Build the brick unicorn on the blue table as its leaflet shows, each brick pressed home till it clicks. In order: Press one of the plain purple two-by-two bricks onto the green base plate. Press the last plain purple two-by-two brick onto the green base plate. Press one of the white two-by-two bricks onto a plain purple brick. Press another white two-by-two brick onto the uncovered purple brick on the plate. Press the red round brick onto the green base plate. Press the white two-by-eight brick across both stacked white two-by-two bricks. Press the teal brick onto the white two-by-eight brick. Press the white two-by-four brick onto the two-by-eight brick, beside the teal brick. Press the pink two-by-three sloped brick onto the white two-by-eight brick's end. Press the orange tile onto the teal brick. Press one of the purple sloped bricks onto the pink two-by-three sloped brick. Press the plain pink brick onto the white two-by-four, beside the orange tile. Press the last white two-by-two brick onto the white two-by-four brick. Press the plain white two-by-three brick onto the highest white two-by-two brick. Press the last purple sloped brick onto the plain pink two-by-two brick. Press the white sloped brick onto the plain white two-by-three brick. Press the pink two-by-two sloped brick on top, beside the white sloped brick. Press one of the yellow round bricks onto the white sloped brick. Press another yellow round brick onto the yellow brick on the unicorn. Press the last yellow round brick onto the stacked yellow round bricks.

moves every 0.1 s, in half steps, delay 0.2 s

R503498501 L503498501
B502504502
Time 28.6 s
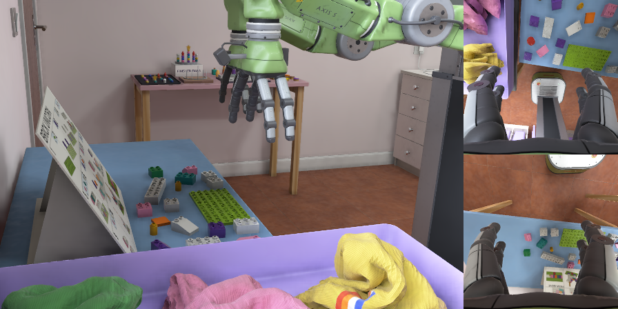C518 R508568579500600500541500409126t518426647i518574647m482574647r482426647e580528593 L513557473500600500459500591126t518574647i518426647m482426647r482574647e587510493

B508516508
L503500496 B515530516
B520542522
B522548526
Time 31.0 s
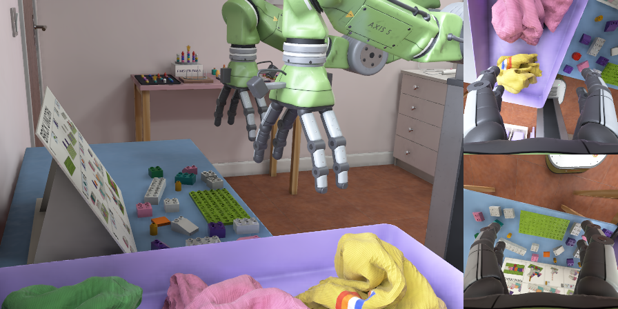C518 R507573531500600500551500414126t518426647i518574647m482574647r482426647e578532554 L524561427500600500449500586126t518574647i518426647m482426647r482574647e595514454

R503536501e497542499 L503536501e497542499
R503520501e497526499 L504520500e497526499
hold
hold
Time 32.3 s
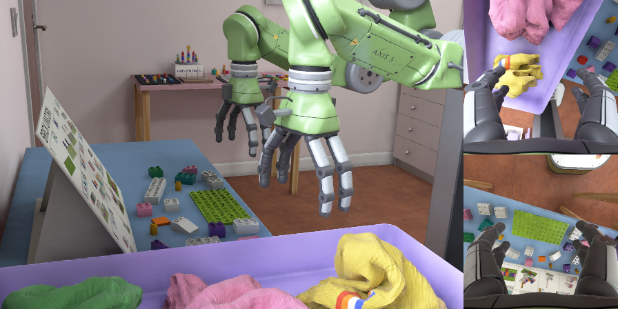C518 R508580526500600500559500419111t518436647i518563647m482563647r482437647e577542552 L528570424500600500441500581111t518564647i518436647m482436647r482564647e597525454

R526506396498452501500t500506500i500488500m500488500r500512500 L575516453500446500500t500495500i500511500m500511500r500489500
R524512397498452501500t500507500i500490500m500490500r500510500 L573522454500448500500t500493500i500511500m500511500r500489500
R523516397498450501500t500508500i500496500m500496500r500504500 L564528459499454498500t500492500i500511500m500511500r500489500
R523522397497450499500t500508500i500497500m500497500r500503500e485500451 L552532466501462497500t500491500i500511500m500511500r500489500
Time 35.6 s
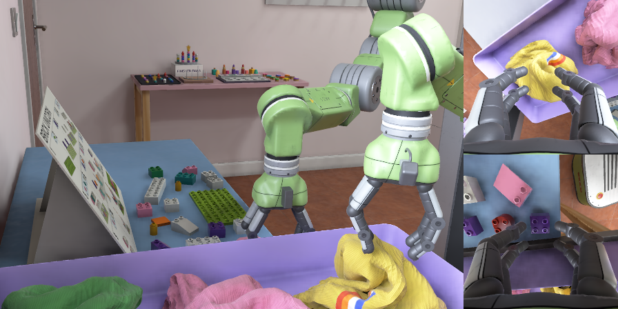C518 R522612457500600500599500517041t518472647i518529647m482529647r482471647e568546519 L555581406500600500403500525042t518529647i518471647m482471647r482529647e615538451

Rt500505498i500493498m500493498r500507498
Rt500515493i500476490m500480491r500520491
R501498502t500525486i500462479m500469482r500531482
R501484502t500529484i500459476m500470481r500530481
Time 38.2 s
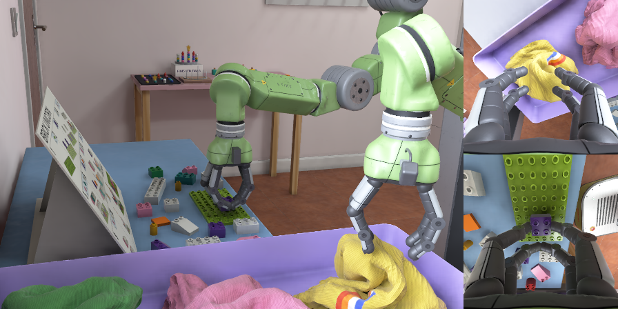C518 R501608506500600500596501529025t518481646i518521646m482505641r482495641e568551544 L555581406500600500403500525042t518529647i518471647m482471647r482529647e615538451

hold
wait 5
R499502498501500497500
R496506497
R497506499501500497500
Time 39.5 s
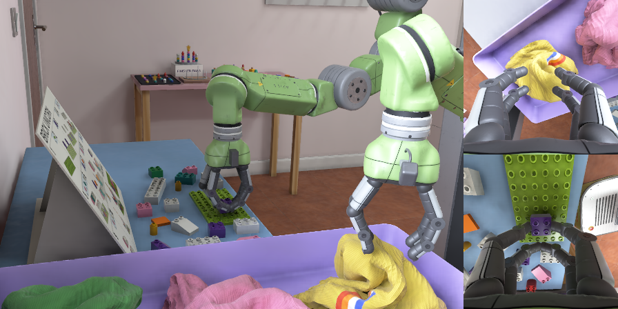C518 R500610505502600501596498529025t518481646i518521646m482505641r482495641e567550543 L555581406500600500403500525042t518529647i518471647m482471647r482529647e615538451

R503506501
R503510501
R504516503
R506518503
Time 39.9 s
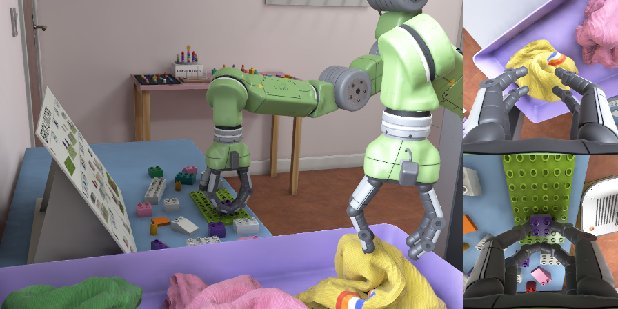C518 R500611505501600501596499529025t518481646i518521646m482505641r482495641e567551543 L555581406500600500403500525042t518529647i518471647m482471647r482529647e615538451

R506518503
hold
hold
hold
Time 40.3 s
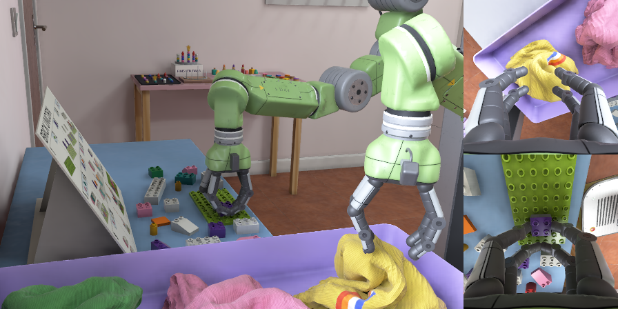C518 R500612505500600501596499529025t518481646i518521646m482505641r482495641e567551543 L555581406500600500403500525042t518529647i518471647m482471647r482529647e615538451

R505512504499500498500t500516494i500476490m500487493r500513493
R504508503t500499500i500499500m500499500r500501500
R504504503i500501500m500501500r500499500
R503500501t500499500i500501500m500501500r500499500
R503496501500500500500t500499500i500501500m500501500r500499500
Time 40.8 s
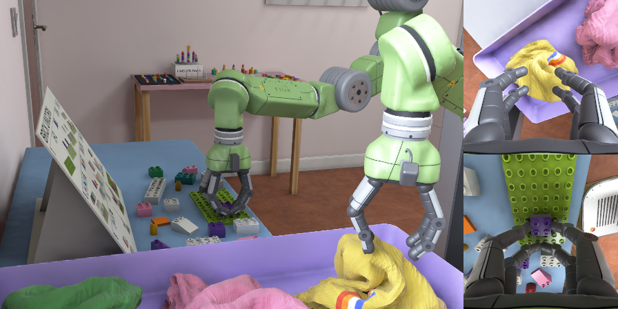C518 R500612505501600501596499529028t518479646i518523646m482506642r482494642e567552543 L555581406500600500403500525042t518529647i518471647m482471647r482529647e615538451

R503490501t500498500i500502500m500502500r500498500
R501480502t500491500i500508500m500515502r500485502
R500470500t500486500i500513500m500523504r500477504
R498462488498502501500t500483500i500516500m500527504r500473504
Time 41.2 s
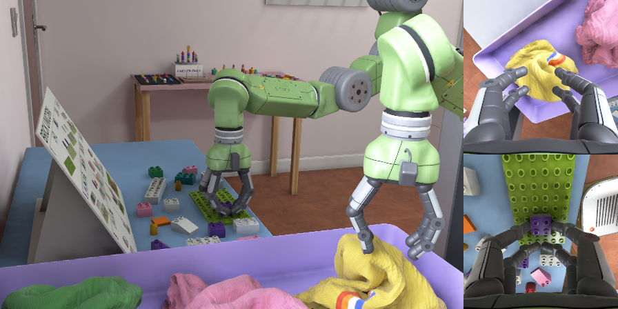C518 R500611505501600501596499529033t518477646i518525646m482509642r482491642e567551543 L555581406500600500403500525042t518529647i518471647m482471647r482529647e615538451

R496460471500504500500t500487500i500513500m500522502r500478502
R491464444500508500500t500493500i500507500m500514501r500486501
R487476421500512500500
R486490414498512501500m500504500
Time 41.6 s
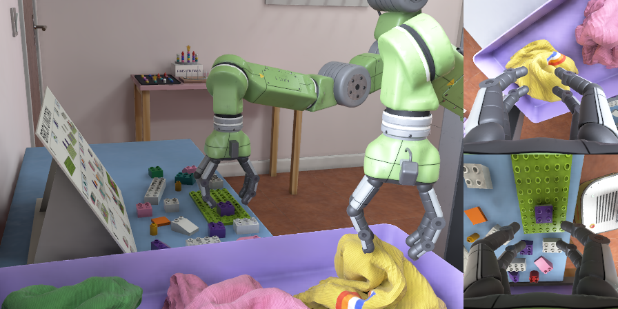C518 R499603501500600501596499527068t518458646i518542647m482538646r482462646e566548541 L555581406500600500403500525042t518529647i518471647m482471647r482529647e615538451

R488502422498510501500m500502500r500498500
R492514447498506501500
R497520472498504501500
R500518491
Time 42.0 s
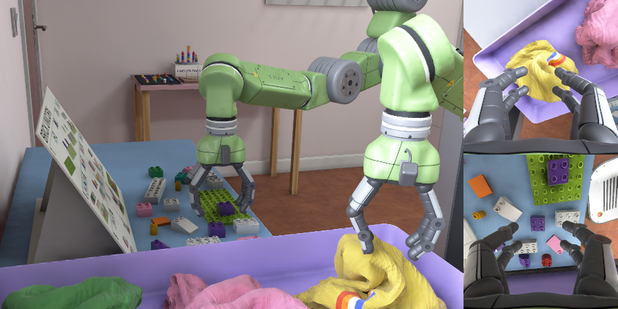C518 R496602484501600501598499519070t518457646i518543647m482543647r482458647e558545531 L555581406500600500403500525042t518529647i518471647m482471647r482529647e615538451

R500512500e499498498
hold
hold
hold
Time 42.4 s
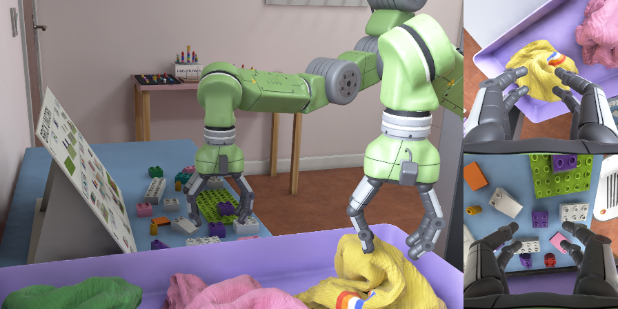C518 R495605482500600500598500518070t518457646i518543647m482543647r482457647e557545529 L555581406500600500403500525042t518529647i518471647m482471647r482529647e615537451

hold
hold
R501502502t500506500i500494500m500494500r500506500
R503504501t500511500i500489500m500489500r500511500
R503506501t500512500i500488500m500488500r500512500
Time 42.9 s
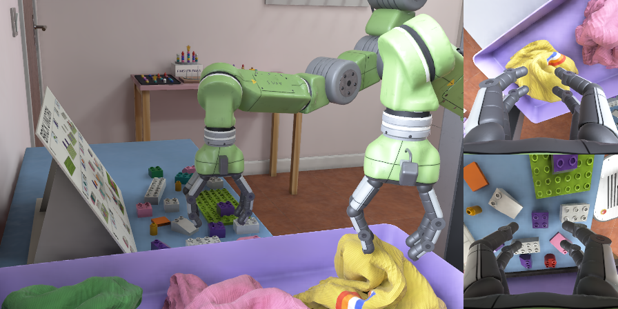C518 R496606482500600500598500518070t518457646i518542647m482543647r482457647e557544529 L555581406500600500403500525042t518529647i518471647m482471647r482529647e615537451

R503508501t500501500i500498500m500498500r500502500
R501512502t500509498i500487497m500487497r500513497
R501514502t500502500i500498500m500497500r500503500
R501516502t500504500i500497500m500497500r500503500
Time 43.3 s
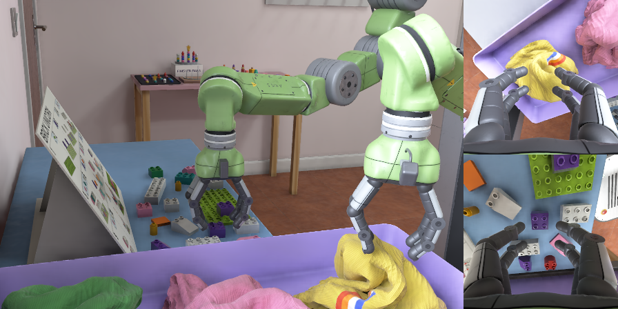C518 R496608482500600500598500518050t518467646i518533647m482533647r482467647e557545529 L555581406500600500403500525042t518529647i518471647m482471647r482529647e615537451

R501518502t500508499i500488498m500488498r500512498
R503514501t500501501i500500501m500500501r500500501
R503510501
Rm500506501r500494501
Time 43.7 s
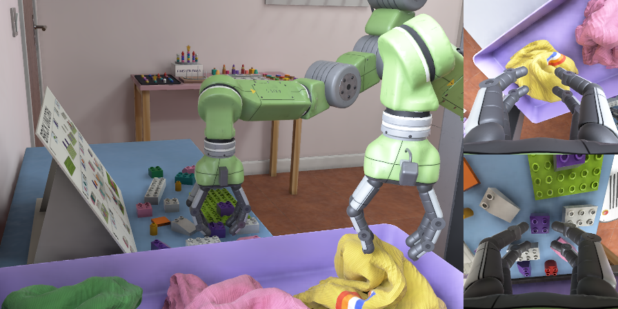C518 R496611482500600500598500518031t518476645i518522645m482522645r482478645e557546529 L555581406500600500403500525042t518529647i518471647m482471647r482529647e615537451

Rt500499500
Ri500501500
hold
Rt500503500i500496500m500497500r500503500
R501500502t500509500i500491500m500492500r500508500
R501502502t500512500i500487500m500488500r500512500
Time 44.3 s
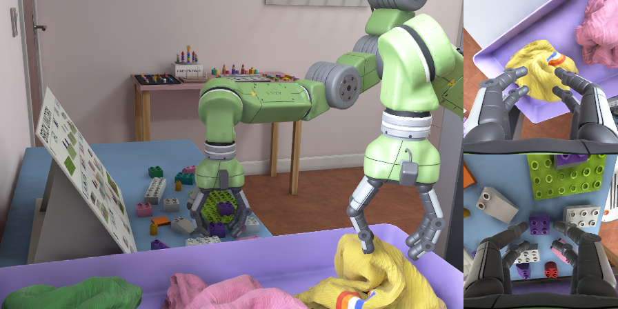C518 R496612482500600500598500518040t518472647i518528647m482528646r482472646e557547529 L555581406500600500403500525042t518529647i518471647m482471647r482529647e615537451

Rt500511500i500488500m500488500r500512500
Rt500506498i500490497m500494498r500506498
Rt500517492i500473488m500482491r500518491
R501500502t500527485i500460476m500470481r500530481
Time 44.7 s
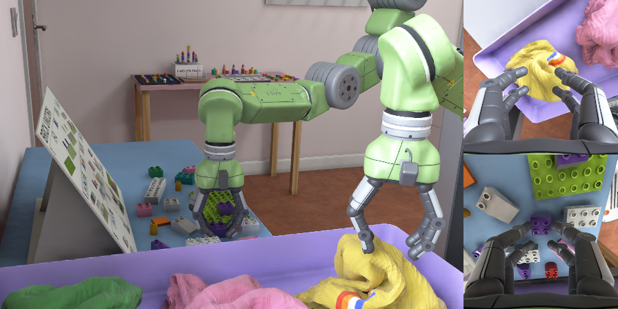C518 R496613482500600500598500518027t518479648i518523648m482517647r482483647e557547529 L555581406500600500403500525042t518529647i518471647m482471647r482529647e615537451

R501486502t500530484i500458474m500472482r500528482
R502470504m500478486r500521486
R500458513i500459476r500521488
R499454528500498500500m500479488
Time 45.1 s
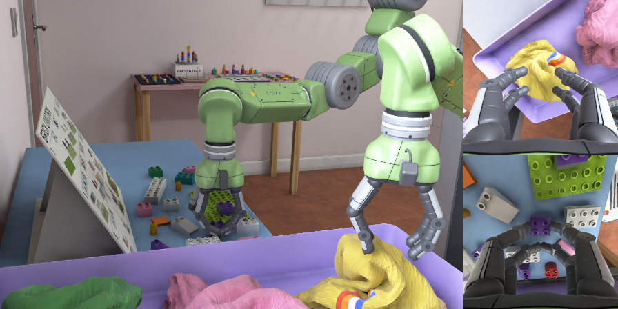C518 R496612482500600500598500518025t518480646i518521647m482505640r482495640e557547529 L555581406500600500403500525042t518529647i518471647m482471647r482529647e615537451

R499458557500496500500
R498470585500494500500
R495482602500492500500
R494490608500492500500
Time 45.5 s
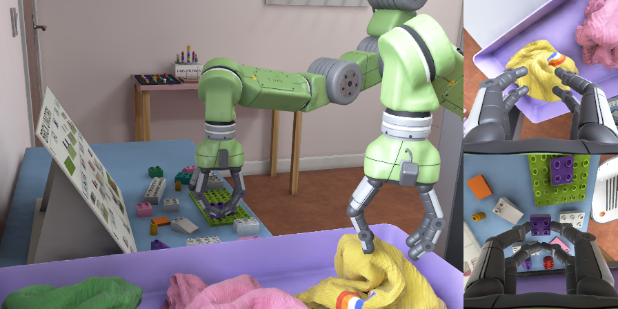C518 R495603488500600500598500519025t518480646i518521647m482505640r482495640e559545533 L555581406500600500403500525042t518529647i518471647m482471647r482529647e615537451

R495498609502492499500
R495504607502492499500
R495514598502494499500
R495520584502494499500
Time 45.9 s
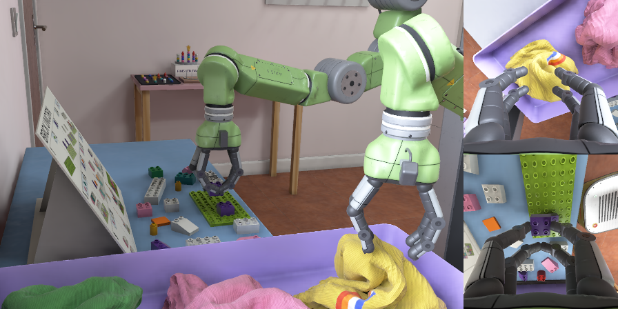C518 R494600510499600499597501525025t518480646i518521647m482505641r482495640e564547544 L555581406500600500403500525042t518529647i518471647m482471647r482529647e615537451

R499526557
R500530530
R501524511
R501514502
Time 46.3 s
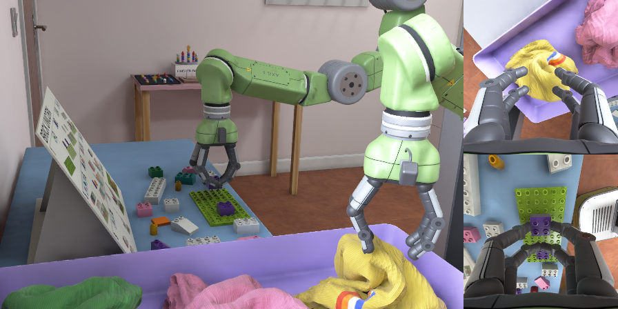C518 R493604527500600499596500529025t518480646i518521647m482505641r482495640e567549550 L555581406500600500403500525042t518529647i518471647m482471647r482529647e615537451

R502506499
hold
hold
hold
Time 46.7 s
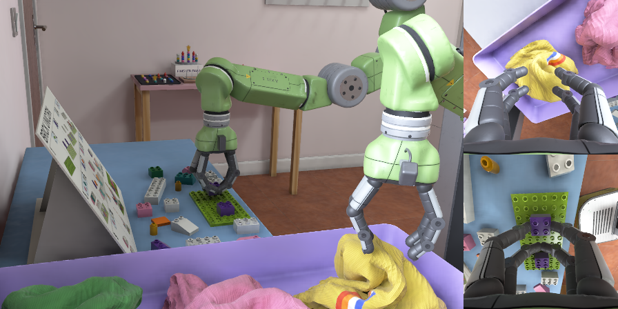C518 R493608529500600500596500529025t518480646i518521647m482505641r482495640e567550551 L555581406500600500403500525042t518529647i518471647m482471647r482529647e615537451

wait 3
R501500502500498500500
R501502502
R502504499
R502506499
R502506499
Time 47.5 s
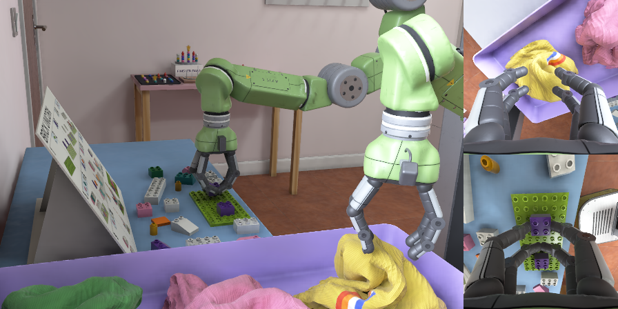C518 R493609529500600500595500530025t518480646i518521647m482505641r482495640e567550551 L555581406500600500403500525042t518529647i518471647m482471647r482529647e615537451

R501504502
R501504502
R503506501
R503510501
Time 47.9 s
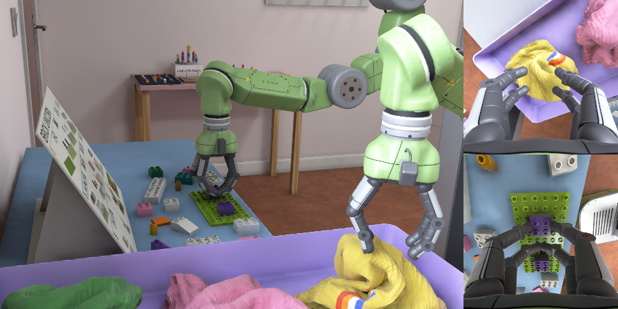C518 R493610529500600500595500530025t518480646i518521647m482505641r482495640e567551551 L555581406500600500403500525042t518529647i518471647m482471647r482529647e615537451

R505516502
R505518502
R506518503
hold
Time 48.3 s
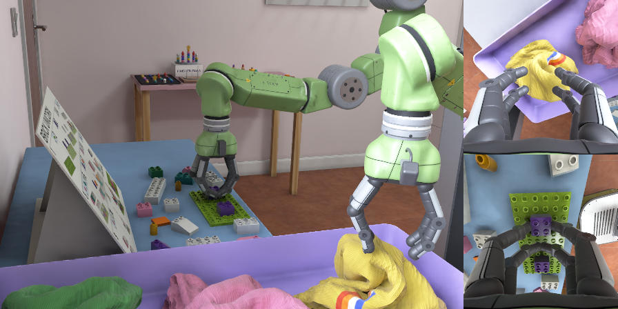C518 R493611529500600500595500530025t518481646i518521647m482505641r482495640e567552551 L555581406500600500403500525042t518529647i518471647m482471647r482529647e615537451

R508516502
hold
hold
R505512502499500498500t500515494i500477491m500489494r500511494
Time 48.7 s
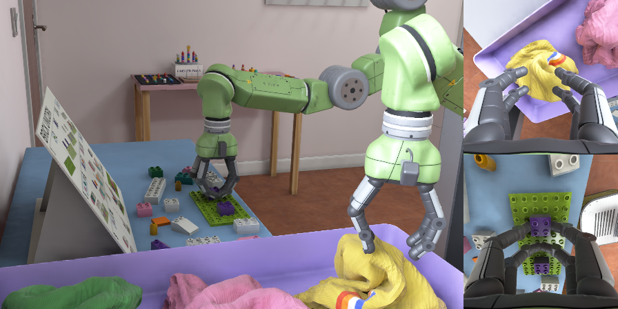C518 R493612529499600500595501530025t518480646i518520646m482505641r482495640e568552551 L555581406500600500403500525042t518529647i518471647m482471647r482529647e615537451

R504508503t500500501i500499500m500499500r500501500
R503504501t500499500i500501500m500501500r500499500
R503500501t500499500i500501500m500501500r500499500
R503496501498500501500t500499499i500501500m500501499r500499499
R501492502t500498500i500502500m500502500r500498500
R501480502t500491500i500508500m500515503r500485503
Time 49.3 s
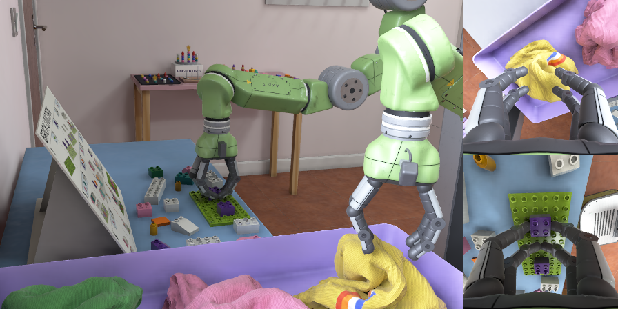C518 R493612528500600500595500530030t519477646i518523646m482507641r482493641e568552551 L555581406500600500403500525042t518529647i518471647m482471647r482529647e615537451

R502466504500498500500t500486500i500513500m500524505r500477505
R502460517497496499500t500483500i500516500m500528504r500473504
R503458535491492496500t500488500i500513500m500522502r500478502
R502466560483484493500t500494500r500486501e498474526 Le497502499
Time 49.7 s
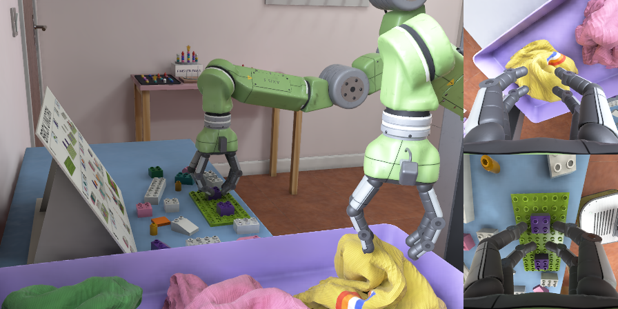C518 R493608529499600500595501531046t518468646i518530646m482520644r482480644e568551551 L555581406500600500403500525042t518529647i518471647m482471647r482529647e615537451

R503478578479480491500m500507500
R505490581478480489500
R504502575481482490500r500498500
R501512554486486491500
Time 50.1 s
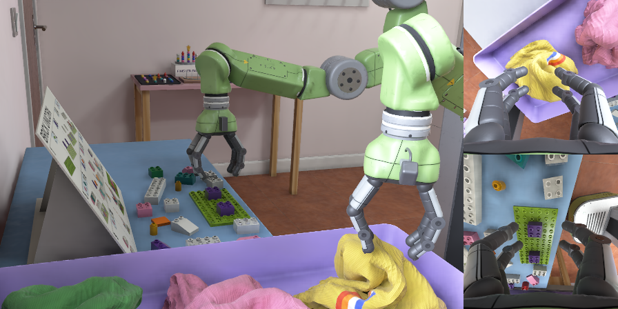C518 R494601540504599489592501540069t518457646i518542646m482541646r482459646e568546556 L555581406500600500403500525042t518529647i518471647m482471647r482529647e615537451

R502520533493490495500
R501518515
R503514505
R503506501500500500500
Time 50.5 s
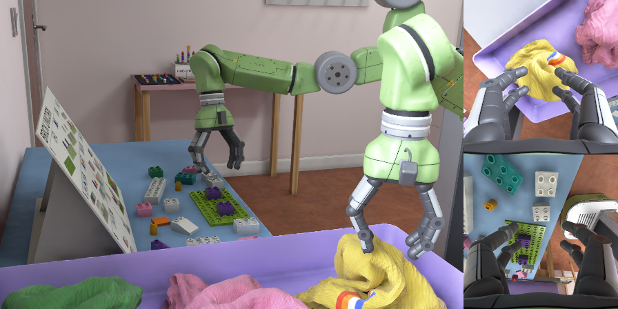C518 R494603551511597479587500549070t518457646i518543646m482542646r482457646e564544561 L555581406500600500403500525042t518529647i518471647m482471647r482529647e615538451

R502500499
hold
hold
hold
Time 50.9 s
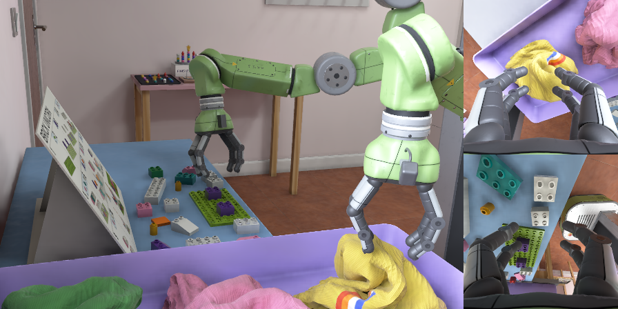C518 R494605552512597479587500550070t518457646i518543646m482542646r482457646e564545562 L555581406500600500403500525042t518529647i518471647m482471647r482529647e615538451

R502510499t500506500i500494500m500494500r500506500
R504522498t500511500i500489500m500488500r500511500
R504526498t500512500i500488500m500488500r500512500
R503524501t500512500i500488500m500488500r500512500
R503518501t500512500i500488500m500489500r500512500
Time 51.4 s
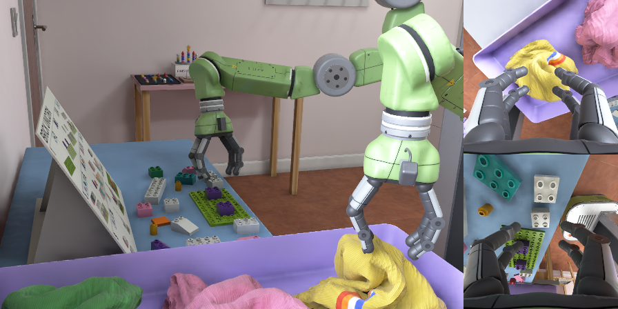C518 R495608552512597479587500550059t518463646i518538647m482537646r482462647e564546562 L555581406500600500403500525042t518529647i518471647m482471647r482529647e615538451

R503510501t500512500i500488500m500489500r500512500
Rt500512500i500488500m500489500r500512500
R502500499t500502500i500499500m500489500r500511500
Rt500510496i500484494m500488496r500513495
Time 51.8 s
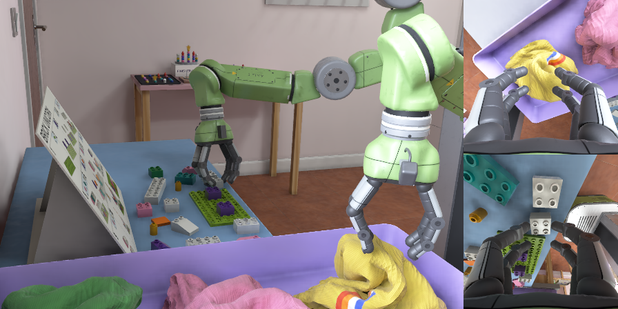C518 R495612552512597479587500550030t518478647i518524647m482523646r482477647e564548561 L555581406500600500403500525042t518529647i518471647m482471647r482529647e615538451

R503498501t500521490i500467484m500476487r500525486
R503486501t500530484i500457475m500469479r500532478
R502470499m500477485r500523485
R501454488500504500500t500531484i500456475m500475485r500524485
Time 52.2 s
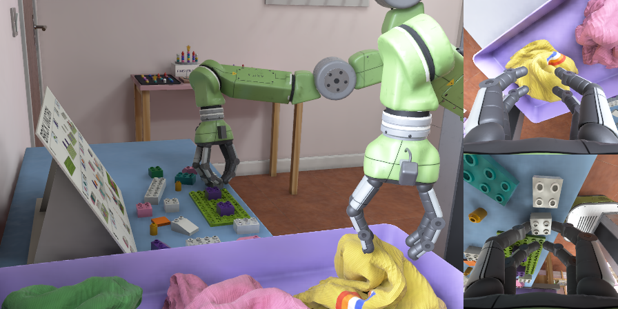C518 R495612552512597479587500550026t519480647i518522646m482507642r482494642e564548561 L555581406500600500403500525042t518529647i518471647m482471647r482529647e615538451

R499444473500508500500r500524486
R499450446502514499500
R499462421499520498500
R500480414499524498500
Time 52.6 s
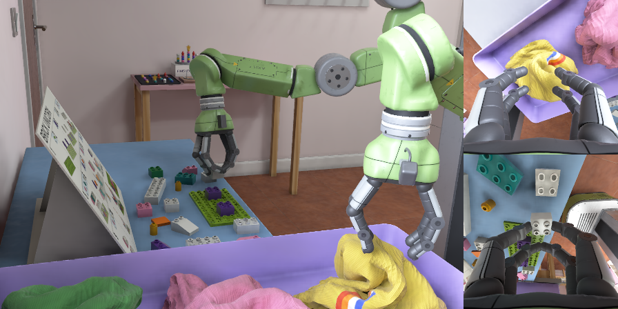C518 R494603549511597479588501547025t519481646i518522646m482505641r482496640e565545561 L555581406500600500403500525042t518529647i518471647m482471647r482529647e615538451

R500496423500522500500
R500510448500514500500
R500518475498506501500
R501518493
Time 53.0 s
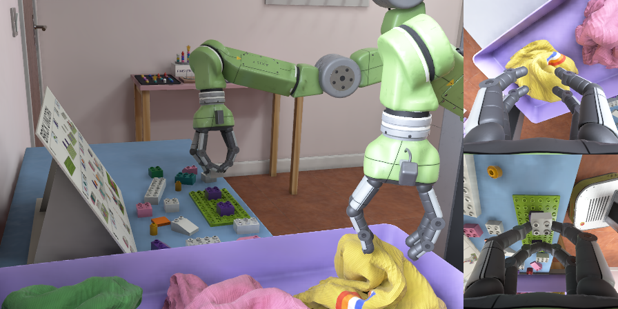C518 R494599534509597478594500535025t519481646i518522646m482505641r482496641e565546556 L555581406500600500403500525042t518529647i518471647m482471647r482529647e615538451

R502514499498502501500
hold
hold
hold
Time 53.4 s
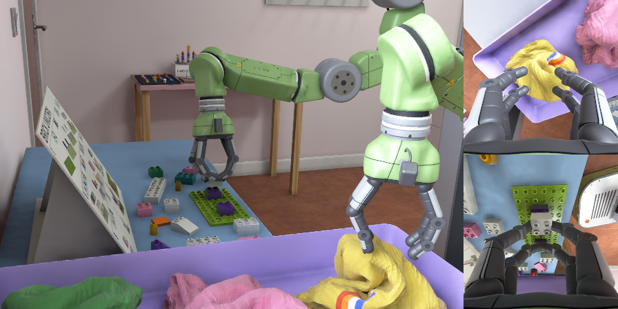C518 R493602529507597477595500530025t519481646i518522646m482505641r482496641e565548555 L555581406500600500403500525042t518529647i518471647m482471647r482529647e615538451

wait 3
R499502498500498500500
R497504499
R499504498
R500504500
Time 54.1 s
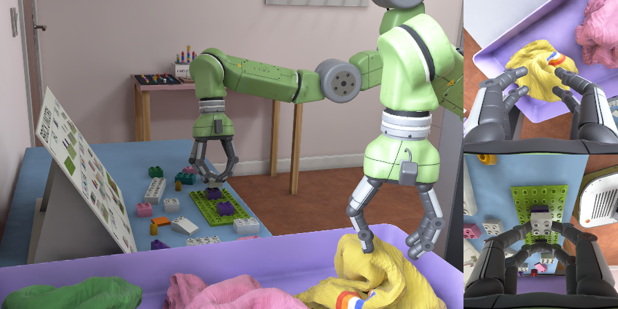C518 R493603529507597477595500530025t519481646i518522646m482505641r482496641e565548555 L555581406500600500403500525042t518529647i518471647m482471647r482529647e615538451

R502504499
R503504501
R503506501
R501508502
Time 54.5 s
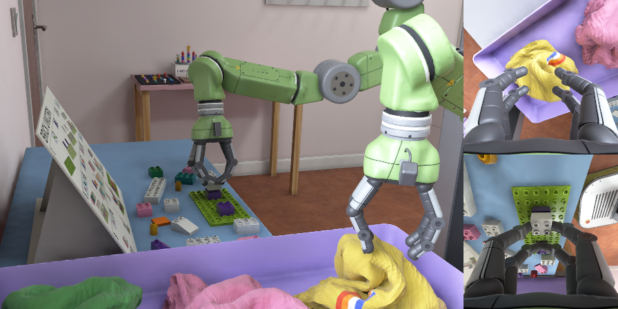C518 R493604529508597477595500531025t519481646i518522646m482505641r482496641e564549555 L555581406500600500403500525042t518529647i518471647m482471647r482529647e615538451

R503510501
R504516503
R505520502
R505518502
